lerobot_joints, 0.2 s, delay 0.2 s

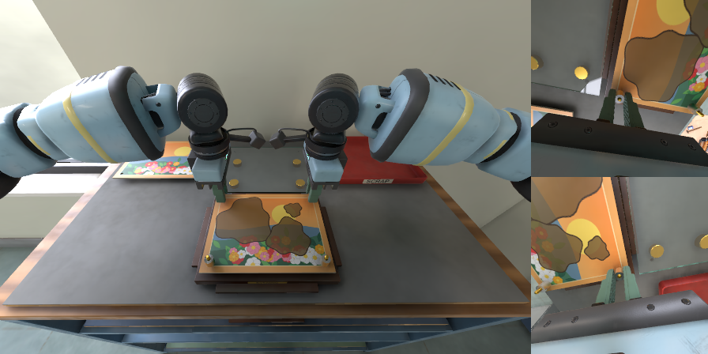R joints 126 29 -86 100 94 -96 -19, 507 -107 66, 0 -1 -100, 100 1 0, 15. L joints 127 27 -88 99 95 -95 -19, 507 100 67, 0 2 -100, -100 1 0, 15. Torso joints 332. Base. Head 0 44. Camera 221 0 396, 72 0 -69, 0 -100 0
{"right_j1.pos": 125.6, "right_j2.pos": 28.7, "right_j3.pos": -85.8, "right_j4.pos": 100.1, "right_j5.pos": 93.7, "right_j6.pos": -95.9, "right_j7.pos": -18.9, "right_grip.pos": 14, "left_j1.pos": 127.1, "left_j2.pos": 27.4, "left_j3.pos": -87.6, "left_j4.pos": 99.2, "left_j5.pos": 94.9, "left_j6.pos": -94.8, "left_j7.pos": -18.5, "left_grip.pos": 14, "t1.pos": 331.6, "forward.pos": 0.0, "left.pos": 0.0, "turn_left.pos": 0.0, "pan.pos": -0.1, "tilt.pos": 44.0}

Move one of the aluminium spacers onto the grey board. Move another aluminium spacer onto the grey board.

{"right_j1.pos": 129.4, "right_j2.pos": 32.6, "right_j3.pos": -82.6, "right_j4.pos": 102.1, "right_j5.pos": 98.1, "right_j6.pos": -100.3, "right_j7.pos": -20.0, "right_grip.pos": 9, "left_j1.pos": 131.6, "left_j2.pos": 31.5, "left_j3.pos": -85.5, "left_j4.pos": 101.4, "left_j5.pos": 99.6, "left_j6.pos": -98.5, "left_j7.pos": -19.8, "left_grip.pos": 10, "t1.pos": 331.7, "forward.pos": 0.1, "left.pos": 0.0, "turn_left.pos": 0.0, "pan.pos": -0.2, "tilt.pos": 44.0}
